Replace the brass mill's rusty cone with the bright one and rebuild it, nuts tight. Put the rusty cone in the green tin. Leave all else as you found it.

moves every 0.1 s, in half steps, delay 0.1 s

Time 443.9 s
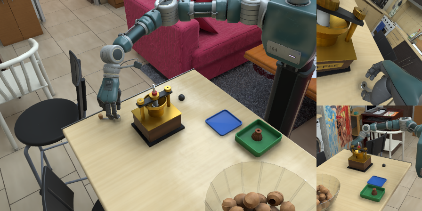C542 R445688451500600500478500402035t515522625i524571625m506572625r491540566l479539560e502627535

R502526499
R504518500
R504508500
R503502501
R503500501
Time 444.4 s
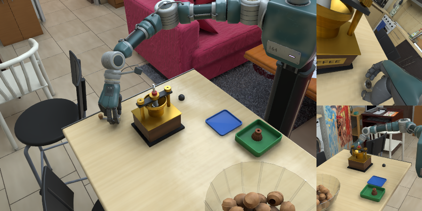C542 R445694451500600500478500402035t515522625i524571625m506572625r491540566l479539560e502629534

hold
Rt500504500i500497500m500497500
Rt500509500i500491500m500492500
Rt500507500i500494500m500494500
Rt500507498i499497499m500497499r499500499l500500499
Rt501513496i499494498m500494498r499500497l500500497
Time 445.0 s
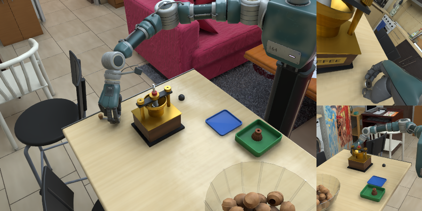C542 R444694451500600500478500402022t515528625i524565626m506566625r491540566l479539560e502630534

Rt502519494i499490497m500491497r500500497l501500497
Rr500500497
Rr500500497l501501498
Rm499492497l501500498
Rr500500497l500500498
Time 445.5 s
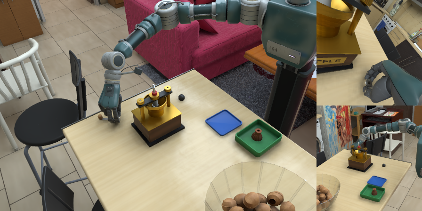C542 R444694451500600500478500402017t515532624i524563625m507564625r490540562l479539556e502630534

Rl500500498
R504496498t501518495i498491498m500491497r500501497l500500498
R504484498e497488493
R504466500t501517494r500501498l500501498
R506442499501506502500
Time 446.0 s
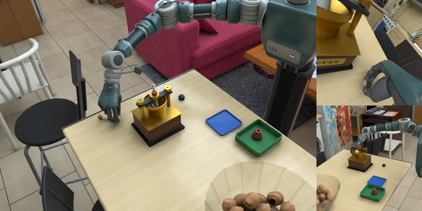C542 R445692451500600500478500402017t515532624i523563625m506564625r490541558l479540553e502628533

R513422499501514502500
R523404492502524504500t502517494i499491497m499490496r500501499l500501499
R533398490502532505500
R544398485503536507500
R551402486503536507500r499501499e508450514
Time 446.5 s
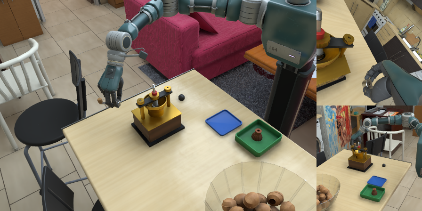C542 R449670449497600502460500408016t515532624i524563625m506564625r490542556l478541551e503618539

R557406481503538507500e508446503
R563410479505538506500
R570414475504538505500
R574420476504536505500
R578428474506536504500
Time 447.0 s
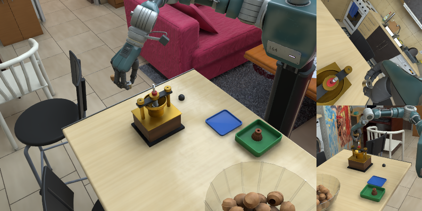C542 R465647444492600507432500427016t515532624i524563625m505564625r490543556l478541551e505605540

R580436473506534504500
R574452474503526503500
R564470480503518501500
R546492486503510501500e502478475
R531508491
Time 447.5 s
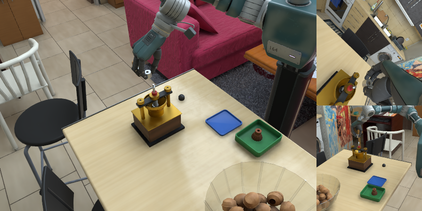C542 R483634439492599512416500445016t515532624i524563625m505564625r490543556l478541551e505595530

R515514495502502499500
R508510499
R504504498
hold
hold
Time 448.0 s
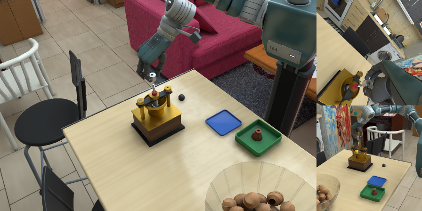C542 R485637438492599513416500446016t515532624i524563625m505564625r490543556l478541551e505593528

hold
R504500500
R504504500
R503508501
R503510501
R504508500
R504508500
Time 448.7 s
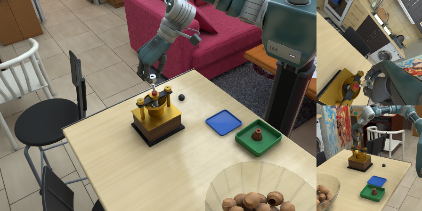C542 R485639438492599513416500446016t515532624i524563625m505564625r490543556l478541551e505594528

R504508500
R504508500
R504508500
R503508501t503517494m500490495
R503510501
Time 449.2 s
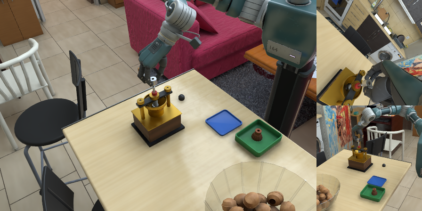C542 R486642438492599513416500446016t515532624i524563625m505564625r490543556l478541551e505595528

R504510500
R504508500
hold
hold
hold
R504500498
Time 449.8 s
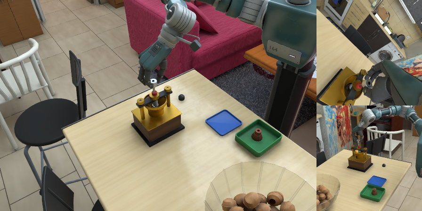C542 R486644438492599513416500446016t515532624i524562625m506563625r490543556l478541551e505596528

hold
R501502497
R502506499
R504508498
R504508498
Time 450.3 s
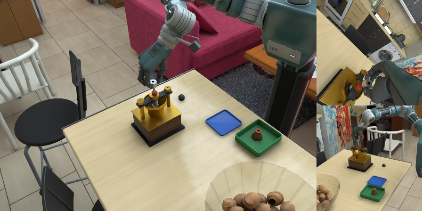C542 R485644438492599513416500446016t515532624i524562625m506563624r490543556l478541551e504597528

R504506498
R504508498
R504506498
hold
hold
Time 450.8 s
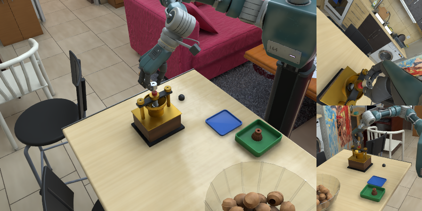C542 R485647438492599513416500446016t515531624i524562625m506563624r490543556l478541551e504598528

R503506501
R503512503
R503514503
R503512501
R503508501
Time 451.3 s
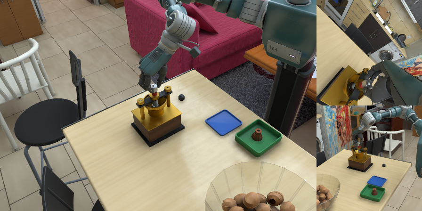C542 R485649438492599513416500446016t515531624i524562625m506563624r490543556l478541551e504599528

R503506501t501513496i499494498m500493497
Rt500505499i500498499m500498499
Rt500499500i500501500m500501500
Rt500499500i500501500m500501500
Rt500499500i500502500m500502500
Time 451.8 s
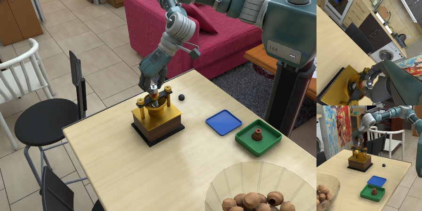C542 R485651438492599513416500446019t515530624i524563625m506565625r490543556l478541551e504600529

Rt500498500i500502500m500502500
Rt500494500i500506500m500505500r500499501l500499501
Rt500493500i500506500m500505500r501497503
Rm500504500r500498506l501498505
Ri500503500l501499504
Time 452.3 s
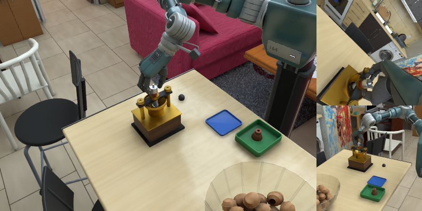C542 R485651438492599513416500446032t515523624i524570625m506570625r490540558l478540552e504600529

R504496500r500500503
R504484500r500500502l500500504e503490503
R504472500m500501500r500500502e505484502
R504464498r500500502l501499503
R504464498r500500502l501500501
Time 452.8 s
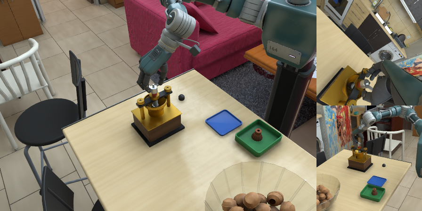C542 R485647438492599513416500446035t515522624i524572625m506572625r490540563l478539558e504598529

R502474499r500500502
R502486499
hold
R504496500
R504498500
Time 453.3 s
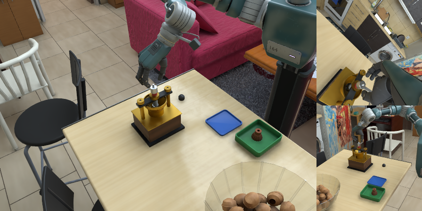C542 R485642438492599513416500446035t515522624i524572625m506572625r490540566l479539559e505596528

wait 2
Rt500496501i499505502m500496498
Rt500486502i497516503m499484488
Rt500475501i494526501m499472468
Rt500472498i493526497m500478459
Rt500480497i494516496m501490465
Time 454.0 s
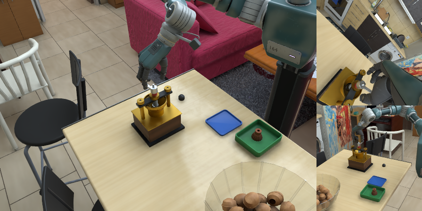C542 R485642438492599513416500446049t515508626i521589628m505554610r490540566l479539559e505596529

Ri498507497m501498485
Ri498503499m501499494
Ri499502499m500500497
hold
hold
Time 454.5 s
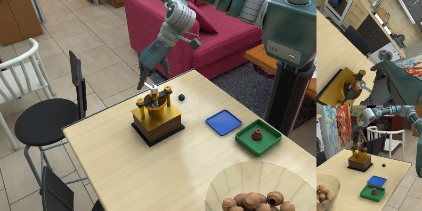C542 R485642438492599513416500446070t515488623i515603624m506543576r490540566l479539559e505596529

R505486502
R507474506500498500500t500507501i500497501
R517472523498492501500t500513502i500492501
R529478540497486499500t500515501i500488501
R537494554497478499500t500512500i500490500
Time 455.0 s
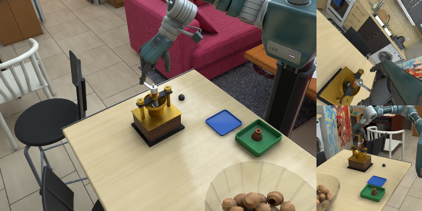C542 R487638441492599512418500443058t515498625i515596626m506544574r490540566l479539559e505595531

R541508556497470497500t500510499i500491499
R541520556498464496500t500511500i500491500e520534583
R539526553498462496500t500513500i500490500
R537532549498464496500t500511500i500488500
R535538548498464495500t500501500i500498500
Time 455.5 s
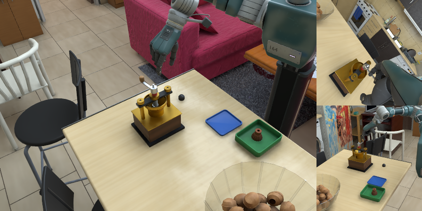C542 R497642456491599507438500422031t515516624i515580626m506544574r490540566l479539559e510603552

R532542547498464495500t501507499i501492499m500500498r500500499l500500499
R530546543498464495500t500501500i500496500m501500500r500500501l500500501
R529550540498464495500t500503499i500494499r500500501l500500501
R528552538498464495500t501510498i501488497m500500498r500501498l500500498
R524554535498464496500t500500501i500501500m499500500r500501500l501500500
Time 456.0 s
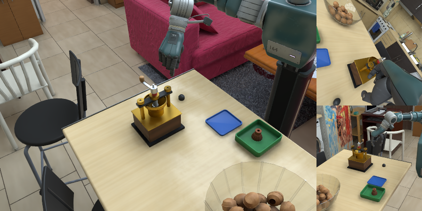C542 R505654467494600502467500406021t515522624i515571625m507543574r490540566l479539560e518615569

R523558531500462496500i499504501r500500501l500500501
R520562526500462496500t499495501m500500502l500500501
R517562523500464496500
R515564519500464496500
R512566517500464496500t500499500
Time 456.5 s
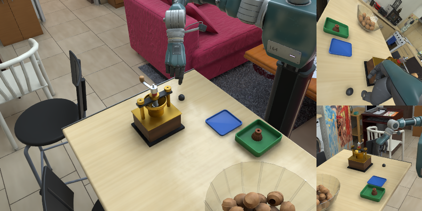C542 R510670475497600500500500400022t515521624i515572625m506543574r490540566l479539560e526622578

R509568511500468496500
R508564508501476497500
R506552504499486498500
R505538502500494500500
R503522501
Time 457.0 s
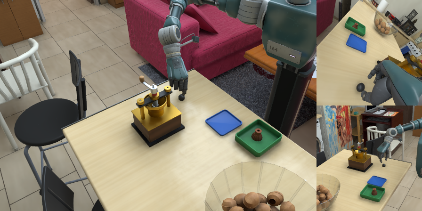C542 R511686477500600500521500402022t515521624i515573625m506543574r490540566l479539559e525623577

R502512499
hold
R504500498
hold
hold
R503512501
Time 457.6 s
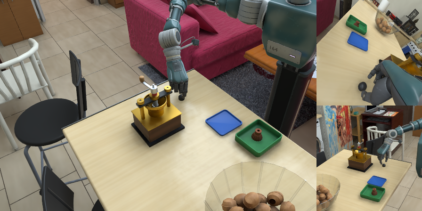C542 R511689477500600500521500402022t515521624i515573625m506543574r490540566l479539559e524623576

R501524502
R503530501
R502526499
R502518499
R502510499
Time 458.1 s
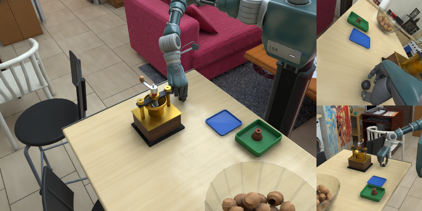C542 R511695477500600500521500402022t515521624i515573625m506543574r490540566l479539559e523623575

hold
hold
Rt500503500i500497500
Rt500509500i500492500
Rt500504500i500495500
Rt500506499i501494499m500500499r500500499l500500499
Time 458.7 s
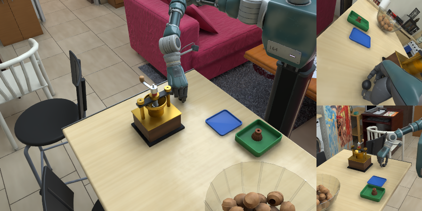C542 R511695477500600500521500402015t515526625i515569626m506543574r490540566l479539559e523624575

Rt501510498i502490498m500500497r500500497l500500497
Rt501512497i502488497l501500497
Rm500500497r500500497
Rm500500497r500500497l501501498
Rm500500497r500500497l501501498
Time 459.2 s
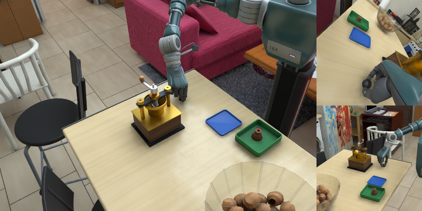C542 R511695477500600500521500402010t516530624i516565625m506543571r490540563l479539556e523624575

Rm500500497r500500497l500500498
Rm500500497r500500497l500500498
R503498501
R503486501m500500497r500501497l500501498
R504466498500498500500
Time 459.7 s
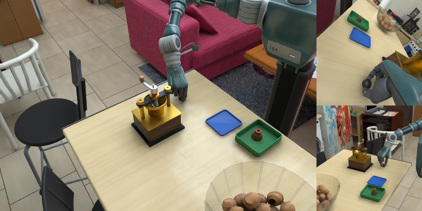C542 R511695477500600500521500402010t516530624i516565625m506543566r490540559l479540553e523624575

R499440494500492500500
R495418489500486500500m500501498r499501499l500501499
R488404479500474500500e479480479
R484398470500466500500
R478398460500462500500r500502499
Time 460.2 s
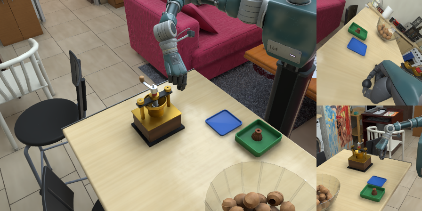C542 R509676474500600500535500406011t516530624i516565625m506544563r490541557l478542551e522621574

R473402455500460500500e453458433
R470406448500460500500e452450421
R468410442500462500500e455446408
R463418438502462499500
R459422433500460500500
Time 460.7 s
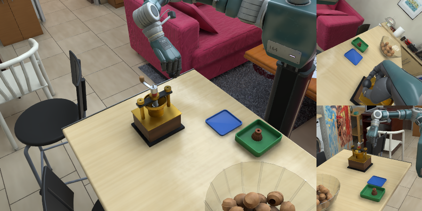C542 R500651461500600500566500425011t516530624i516565625m506544563r490543556l478542551e510610555

R457430429500460500500
R457440427500464500500
R458454431500472500500e486474381
R464472439500480500500e496480397
R474494457501490502500
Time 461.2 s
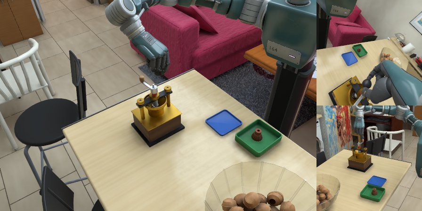C542 R488636443501600500586499449011t516530624i516565625m506544563r490543556l478542551e503601524

R485512476501496502500
R493516490
R501510497
R504504500
hold
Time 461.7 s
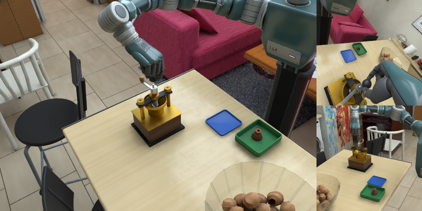C542 R485638438500600500588500452011t516530624i516565625m506544563r490543556l478542551e502601514

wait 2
R503502501
R503506501
R503508501
R503508501
R501508502
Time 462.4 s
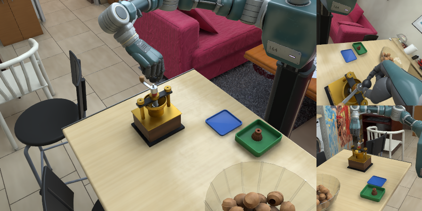C542 R485639438500600500587500452011t516530624i516565625m506544563r490543556l478542551e502602515

R501508502
R503508501
R503508501
R503508501
R503508501
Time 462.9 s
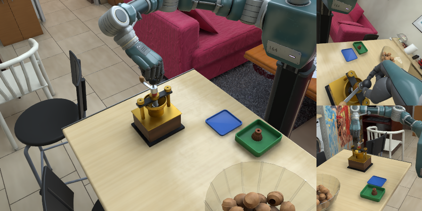C542 R484642438500600500588500452011t516530624i516565625m506544563r490543556l478542551e502603515

R504508500
R504508500
R504508500
R503508501
R502510499
